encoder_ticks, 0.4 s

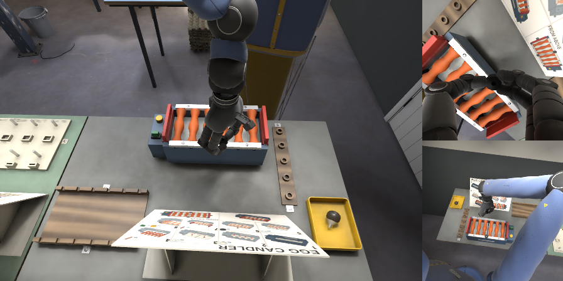R joints 126 13 -129 116 -49 19 -147, 653 9 1003, 1 0 -100, 91 -43 1, 16, tips 0 -21 158, 15 17 159, -15 18 160. Torso joints 697. Base. Camera 1013 112 1570, -52 -20 -83, -34 94 -2
3481,2193,581,3368,1487,2265,379,16,0,-21,158,15,17,159,-15,18,160,697,0,0,2048

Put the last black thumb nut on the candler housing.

3496,2222,567,3413,1488,2251,373,1,0,-11,153,15,9,155,-15,8,155,697,0,0,2048
